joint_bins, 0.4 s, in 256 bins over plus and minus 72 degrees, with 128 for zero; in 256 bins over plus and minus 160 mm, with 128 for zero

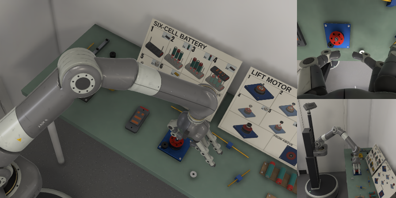R joints 25 46 -26 77 1 72 19, 551 -433 913, 1 0 -100, -6 -100 0, 32, tips 0 -29 158, 30 125 157, 0 26 160, -30 125 157. Torso joints 718. Camera -72 -502 1984, 54 22 -81, 50 -86 10

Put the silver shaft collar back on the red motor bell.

150 132 146 124 117 122 58 54 128 128 128 128 128 128 128 128 128 128 128 128 128
